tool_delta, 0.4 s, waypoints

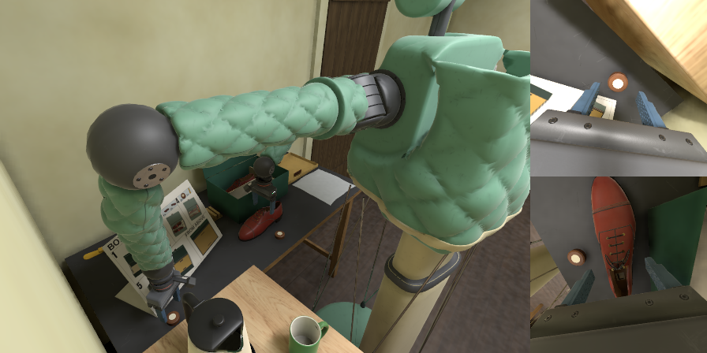R 4 801 1016, 0 100 0, -74 0 67, 90. L -289 836 539, 0 100 0, -29 0 -96, 65. Base. Camera 1707, 1 53 85, 100 -1 0

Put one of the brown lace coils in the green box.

R501501567 L500500500 B500500500
